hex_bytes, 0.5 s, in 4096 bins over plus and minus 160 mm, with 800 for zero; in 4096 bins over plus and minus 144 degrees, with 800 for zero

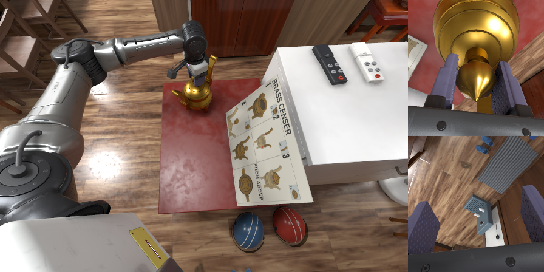R 431 275 -267, 0 100 0, 72 0 -69, 94. L -30 547 471, 1 100 0, -49 0 87, 39. Base. Head 44 68. Camera 743, 0 93 38, 100 0 0

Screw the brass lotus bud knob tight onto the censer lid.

8008008008008008000008018008008037FB7FD616800800800800800
